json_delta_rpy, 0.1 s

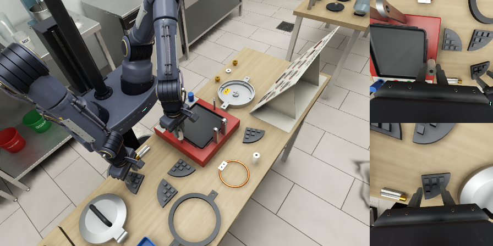R 353 -191 884, 0 1 -100, 37 -93 0, 46. L 423 35 972, 0 0 -100, -3 -100 0, 23. Base. Camera 848 -300 1692, -47 41 -78, 76 64 -12

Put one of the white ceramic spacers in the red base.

{"left": {"position": {"x": 0.2, "y": 0.9, "z": -8.4}, "grip": 0.00}}
